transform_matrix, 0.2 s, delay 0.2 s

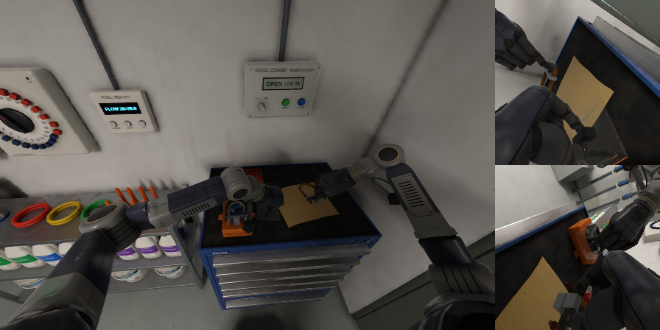R 503 -302 136, 40 11 -91, -26 97 0, 9, tips 15 29 124, 16 60 126, 7 45 62, -10 43 56, -22 42 51. L 495 -115 108, 41 0 -91, 0 100 0, 2, tips 15 -33 124, 17 -56 126, 6 -44 67, -10 -40 60, -21 -41 55. Base. Camera 120 -9 598, 79 -6 -62, -8 -100 0
right matrix: -0.878 -0.256 0.404 0.503 -0.230 0.967 0.111 -0.302 -0.419 0.004 -0.908 0.136; gripper: 0.009; thumb: 0.015 0.029 0.124; index: 0.016 0.060 0.126; middle: 0.007 0.045 0.062; ring: -0.010 0.043 0.056; little: -0.022 0.042 0.051
left matrix: -0.912 0.001 0.410 0.495 0.001 1.000 0.002 -0.115 -0.410 0.002 -0.912 0.108; gripper: 0.002; thumb: 0.015 -0.033 0.124; index: 0.017 -0.056 0.126; middle: 0.006 -0.044 0.067; ring: -0.010 -0.040 0.060; little: -0.021 -0.041 0.055
base: 0.000 0.000 0.000

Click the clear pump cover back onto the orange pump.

right matrix: -0.878 -0.256 0.404 0.504 -0.231 0.967 0.110 -0.302 -0.419 0.004 -0.908 0.136; gripper: 0.000; thumb: 0.016 0.046 0.119; index: 0.019 0.043 0.119; ring: -0.011 0.043 0.056
left matrix: -0.923 0.000 0.385 0.518 0.017 0.999 0.040 -0.031 -0.385 0.044 -0.922 0.119; gripper: 0.000; thumb: 0.017 -0.048 0.120; index: 0.019 -0.041 0.120; middle: 0.006 -0.044 0.063; ring: -0.010 -0.041 0.057; little: -0.021 -0.041 0.052
